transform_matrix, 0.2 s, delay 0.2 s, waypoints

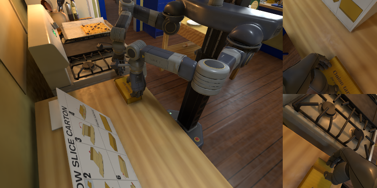R 452 -219 960, 5 46 -89, -10 -88 -46, 17, tips 15 30 124, 21 63 126, 4 62 126, -12 63 122, -28 66 109. L 471 -51 974, -5 -62 -79, -9 -78 62, 56, tips 15 -9 124, 21 -79 125, 4 -80 125, -13 -84 122, -28 -87 109. Base. Camera 756 466 1499, -41 -59 -69, -83 55 2
right matrix: 0.994 -0.095 0.048 0.452 -0.107 -0.881 0.461 -0.219 -0.001 -0.464 -0.886 0.960; gripper: 0.017; thumb: 0.015 0.030 0.124; index: 0.021 0.063 0.126; middle: 0.004 0.062 0.126; ring: -0.012 0.063 0.122; little: -0.028 0.066 0.109
left matrix: 0.995 -0.089 -0.051 0.471 -0.101 -0.782 -0.615 -0.051 0.014 0.617 -0.787 0.974; gripper: 0.056; thumb: 0.015 -0.009 0.124; index: 0.021 -0.079 0.125; middle: 0.004 -0.080 0.125; ring: -0.013 -0.084 0.122; little: -0.028 -0.087 0.109
base: 0.000 0.000 0.000

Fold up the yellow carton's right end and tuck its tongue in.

right matrix: 0.994 -0.100 0.039 0.453 -0.107 -0.912 0.395 -0.223 -0.004 -0.397 -0.918 0.957; gripper: 0.011; thumb: 0.015 0.031 0.124; index: 0.021 0.062 0.126; ring: -0.012 0.062 0.122; little: -0.028 0.064 0.109
left matrix: 0.995 -0.086 -0.059 0.471 -0.104 -0.779 -0.619 -0.053 0.007 0.622 -0.783 0.968; gripper: 0.061; thumb: 0.015 -0.010 0.124; index: 0.021 -0.086 0.125; middle: 0.004 -0.084 0.125; little: -0.027 -0.087 0.109
